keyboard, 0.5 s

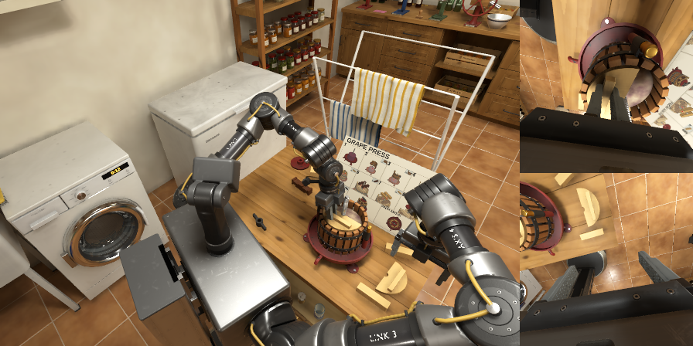R 365 724 401, 0 100 0, 70 0 -71, 110. L 207 844 677, 14 98 -13, 69 -1 72, 15. Base. Camera 1825, -4 68 73, 100 6 0

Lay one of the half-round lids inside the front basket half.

L> f13 x15
